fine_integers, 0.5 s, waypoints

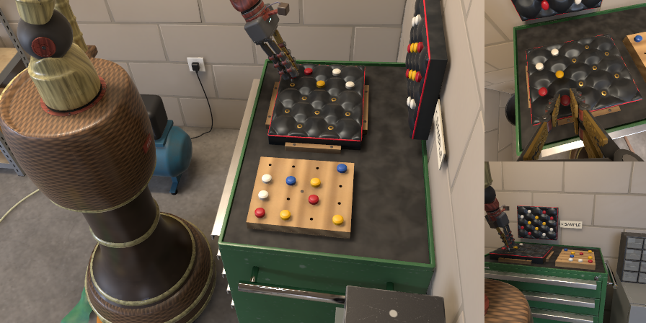R 614 163 69, 47 -9 -88, -19 -98 0, 22. Camera 770 -910 899, -20 64 -74, 98 18 -11
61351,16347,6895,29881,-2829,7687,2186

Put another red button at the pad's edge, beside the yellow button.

61258,16396,5189,29811,-2801,7786,1
